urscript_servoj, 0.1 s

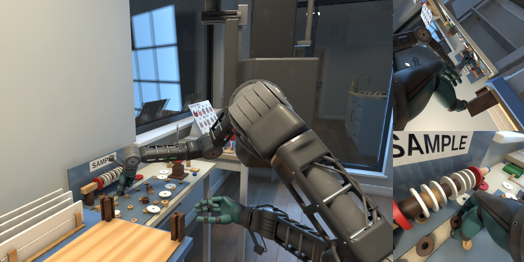R joints 27 28 -36 84 7 -85 113, 603 -294 15, 25 23 -94, 22 -96 -17, 21, tips 15 21 124, 15 71 126, 6 43 74, -10 40 66. L joints -44 35 -57 125 -126 -45 21, 188 42 129, 97 23 -2, -23 97 -1, 45, tips 15 -17 124, 24 -77 126, 7 -77 125, -10 -40 66. Torso joints 371. Base. Camera 90 781 557, 14 -97 -22, -99 -15 0
servoj([0.4741, 0.4959, -0.6343, 1.4583, 0.1243, -1.4848, 1.9725]) # right
rq_move(200) # right
set_thumb([0.015, 0.021, 0.124]) # right
set_index([0.015, 0.071, 0.126]) # right
set_middle([0.006, 0.043, 0.074]) # right
set_ring([-0.010, 0.040, 0.066]) # right
servoj([-0.7650, 0.6059, -1.0008, 2.1826, -2.1952, -0.7853, 0.3660]) # left
rq_move(134) # left
set_thumb([0.015, -0.017, 0.124]) # left
set_index([0.024, -0.077, 0.126]) # left
set_middle([0.007, -0.077, 0.125]) # left
set_ring([-0.010, -0.040, 0.066]) # left
set_torso([0.371])
set_base([0.000, 0.000, 0.0000])

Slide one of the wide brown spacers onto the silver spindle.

rq_move(216) # right
set_thumb([0.015, 0.025, 0.124]) # right
set_index([0.015, 0.065, 0.126]) # right
rq_move(135) # left
